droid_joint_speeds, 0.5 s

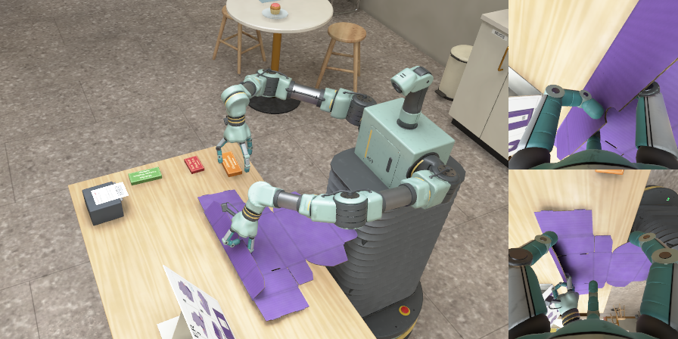R joints 97 46 -78 90 -121 124 34, 525 -251 971, 0 17 -98, -87 49 9, 115, tips 0 -65 147, 57 33 147, -57 33 146. L joints 100 7 -112 70 -116 74 -74, 668 16 844, 40 0 -92, -46 -86 -20, 19, tips 0 21 136, -4 1 103, -25 -12 146. Torso joints 256. Base. Camera 1101 959 2127, -35 -66 -67, -90 44 4

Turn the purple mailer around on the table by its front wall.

[0.00, 0.00, 0.00, 0.00, 0.00, 0.00, 0.00, 0.19, 0.000, 0.000, 0.000, 0.000, 0.000, 0.000, 0.000, 0.000, 0.000, -0.03, 0.00, -0.01, 0.00, -0.02, -0.02, 0.02, 0.84, 0.000, 0.020, 0.008, 0.016, -0.011, 0.011, -0.014, 0.004, 0.002, 0.000, 0.000, 0.000, 0.000]
